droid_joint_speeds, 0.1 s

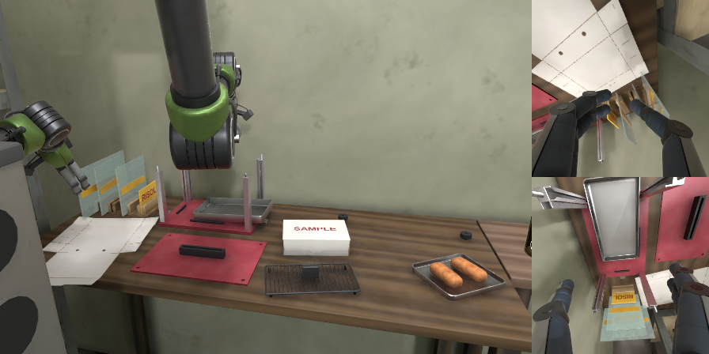R joints -15 20 93 -1 -71 -160, 630 -46 213, 0 22 -98, -100 1 0, 126, tips 0 -75 146, 12 75 147, -12 74 147. L joints -6 -24 123 -47 -63 -94, 436 269 154, 46 4 -89, 40 88 24, 26, tips 0 22 146, 12 -21 147, -12 -21 147. Torso joints 694. Base. Camera -353 -436 488, 92 24 -33, 24 -97 -2

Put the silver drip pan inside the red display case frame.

[0.19, -0.14, -0.33, 0.14, 0.48, -0.20, 0.00, 0.000, 0.000, 0.000, 0.000, 0.000, 0.000, 0.000, 0.000, 0.000, 0.00, 0.00, 0.00, 0.00, 0.00, 0.00, 0.80, 0.000, 0.000, 0.000, 0.000, 0.000, 0.000, 0.000, 0.000, 0.000, 0.000, 0.000, 0.000, 0.00]
